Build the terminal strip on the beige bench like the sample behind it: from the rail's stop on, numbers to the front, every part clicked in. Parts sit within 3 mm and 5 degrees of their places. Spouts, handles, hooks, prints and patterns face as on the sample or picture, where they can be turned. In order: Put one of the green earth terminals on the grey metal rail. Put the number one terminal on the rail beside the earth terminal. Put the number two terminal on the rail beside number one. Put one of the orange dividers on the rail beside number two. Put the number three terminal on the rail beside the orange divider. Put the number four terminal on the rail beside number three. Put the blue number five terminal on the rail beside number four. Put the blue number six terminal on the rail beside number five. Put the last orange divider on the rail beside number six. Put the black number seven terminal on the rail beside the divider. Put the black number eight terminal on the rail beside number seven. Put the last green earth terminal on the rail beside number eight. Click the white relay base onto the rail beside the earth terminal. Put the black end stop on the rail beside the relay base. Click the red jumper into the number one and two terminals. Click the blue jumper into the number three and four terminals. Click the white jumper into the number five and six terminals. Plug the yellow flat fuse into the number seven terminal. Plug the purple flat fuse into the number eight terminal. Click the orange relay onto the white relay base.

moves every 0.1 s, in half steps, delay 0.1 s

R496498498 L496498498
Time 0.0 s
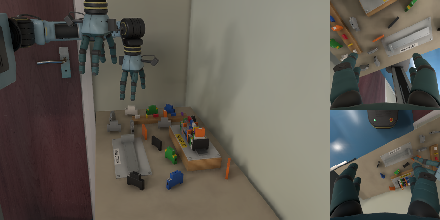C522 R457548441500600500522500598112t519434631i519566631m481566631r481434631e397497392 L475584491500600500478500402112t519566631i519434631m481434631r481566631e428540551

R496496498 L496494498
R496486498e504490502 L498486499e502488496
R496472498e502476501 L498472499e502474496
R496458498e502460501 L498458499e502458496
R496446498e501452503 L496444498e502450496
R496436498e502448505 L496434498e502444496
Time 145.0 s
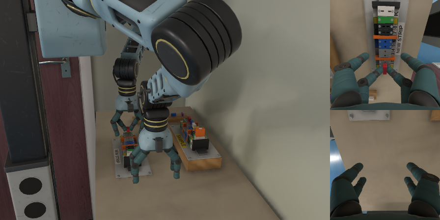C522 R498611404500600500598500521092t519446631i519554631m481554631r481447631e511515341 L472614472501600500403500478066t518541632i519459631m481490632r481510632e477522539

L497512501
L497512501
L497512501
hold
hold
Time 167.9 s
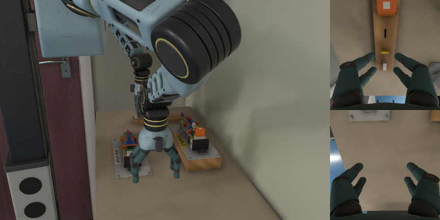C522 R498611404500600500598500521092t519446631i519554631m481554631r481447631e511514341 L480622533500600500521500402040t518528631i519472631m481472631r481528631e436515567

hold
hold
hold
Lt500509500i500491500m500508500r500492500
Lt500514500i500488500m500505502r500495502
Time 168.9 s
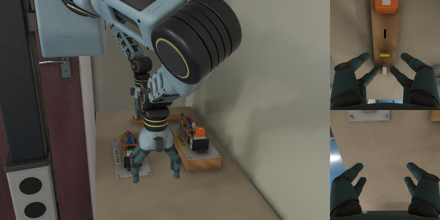C522 R498611404500600500598500521092t519446631i519554631m481554631r481447631e511514341 L480626533500600500521500402066t518541631i519459631m481482633r481518633e438516567

Lm500509499r500491499
Lm500506499r500494499
Lm500505499r500495499
Lm500507498r500493498
Lm500510496r500491496
Lm500512495r500489496
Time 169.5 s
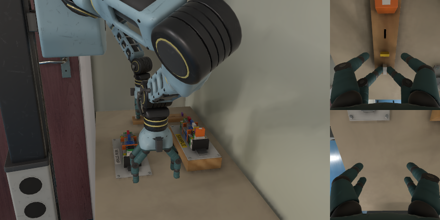C522 R498611404500600500598500521092t519446631i519554631m481554631r481447631e511514341 L480626533500600500521500402066t518541631i519459631m481489632r481511632e438516567

L498496499m500513495r500489495
L498482499r500488495
L498464499m500513495r500487495
L499442490500504500500
L499424477500512500500
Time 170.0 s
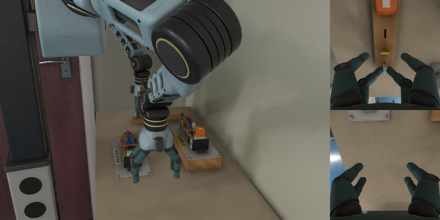C522 R498611404500600500598500521092t519446631i519554631m481554631r481447631e511514341 L480622533500600500521500402066t518541631i519459631m481490632r481510632e436515567

L498418440500534500500
L499424404499556502500
L497444371501578503500e570500488
L497466353502592501500e606514471
L494484347500598500500e628522453
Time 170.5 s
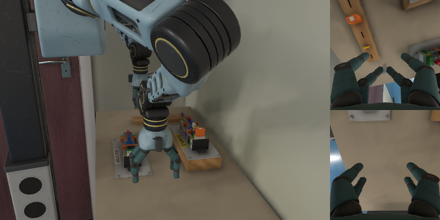C522 R497611404500600500598500521092t519446631i519554631m481554631r481447631e511514341 L480608519500600500492500400066t518541631i519459631m481490632r481510632e438511568

L492494346500598500500
L488498348500598500500
L486500349500598500500
L483500350500598500500
L483504355498594499500
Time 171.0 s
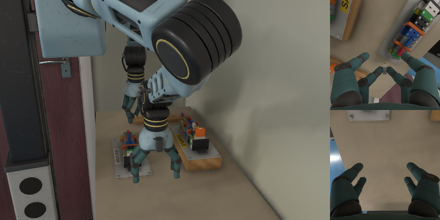C522 R498611404500600500598500521092t519446631i519554631m481554631r481447631e511515341 L478606483501600502422502437066t518541631i519459631m481490632r481510632e466518553

L486508370498574499500
L488516391498552499500
L492526430497528501500
L495534463
L497530489
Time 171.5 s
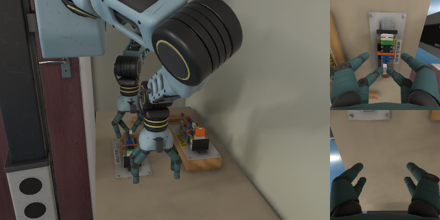C522 R498611404500600500598500521092t519446631i519554631m481554631r481447631e511515341 L476610459501600502402501478066t518541631i519459631m481490632r481510632e482524529

L496520498498500499500
L499510502
hold
L497502501
hold
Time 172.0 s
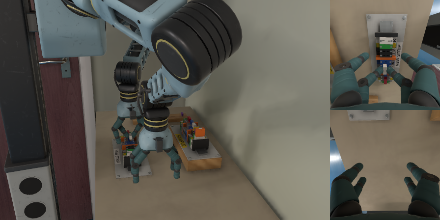C522 R498611404500600500598500521092t519446631i519554631m481554631r481447631e511515341 L476613458501600501402501479066t518541631i519459631m481490632r481510632e482527527

hold
hold
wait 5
L496504503
L496508503503500499500
L496512503
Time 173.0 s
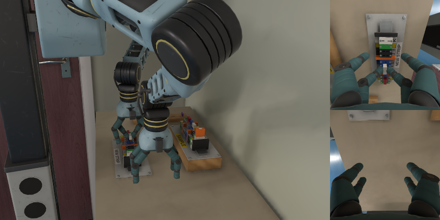C522 R498611404500600500598500521092t519446631i519554631m481554631r481447631e511515341 L476614458501600501402501478066t518541631i519459631m481490632r481510632e482527527

L497512501
L497514501
L497512501
L497508501
hold
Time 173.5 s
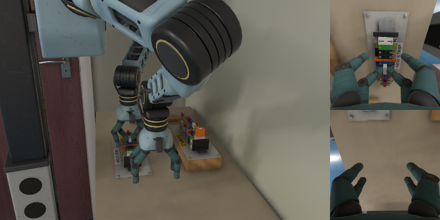C522 R498611404500600500598500521092t519446631i519554631m481554631r481447631e511515341 L475617458501600502402502478066t518541631i519459631m481490632r481510632e482529526

hold
hold
L499502502t500488500i500511500m500503499r500497499
hold
L498498504t500493500i500507500m500504499r500496499
L496492503t500496500i500506500m500478498r500521498
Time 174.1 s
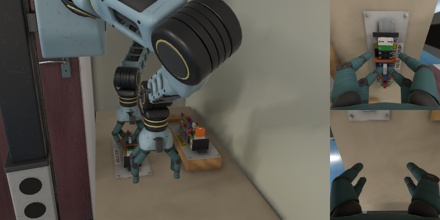C522 R498611404500600500598500521092t519446631i519554631m481554631r481447631e511515341 L475617458501600502402502478058t518536632i519462632m481489632r481511632e482529526

L497484501m500475497r500525497
L497476501m500476497
L497474501497500501500m500492499r500508499
L497478501496500503500m500501500r500499500
hold
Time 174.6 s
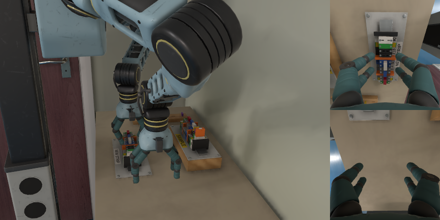C522 R498611404500600500598500521092t519446631i519554631m481554631r481447631e511515341 L475614458501600502402502478043t518530631i519470632m481466630r481533630e482527527

L499494502
hold
hold
hold
Lt500512500i500489500m500506502r500494502
L497500501m500510499r500489499
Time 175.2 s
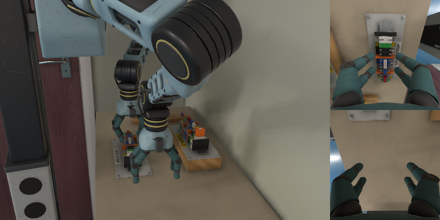C522 R498611404500600500598500521092t519446631i519554631m481554631r481447631e511515341 L475612458500600500402500478043t518530631i519471632m481470631r481530631e482526528

Lm500511499r500489499
Li500494499m500512497r500488497
Lm500511498r500489498
Lm500510498r500490498
Lm500509498r500491498
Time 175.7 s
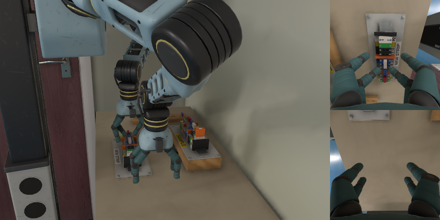C522 R498611404500600500598500521092t519446631i519554631m481554631r481447631e511515341 L475612458500600500402500478066t518541631i519459631m481484629r481516629e482526528

Lm500509498r500491498
Lm500509498r500491498
Lm500509497r500491497
Lm500507498r500493498
hold
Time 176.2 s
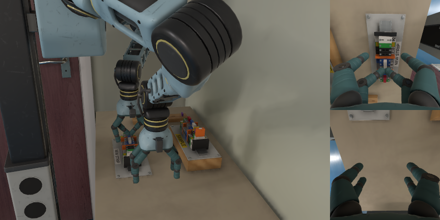C522 R498611404500600500598500521092t519446631i519554631m481554631r481447631e511515341 L475612458500600500402500478067t518541631i519459631m481494628r481506628e482526528

hold
L497510501
L497518501
L497526501
L497526501
L497524501
L499522502r500493496
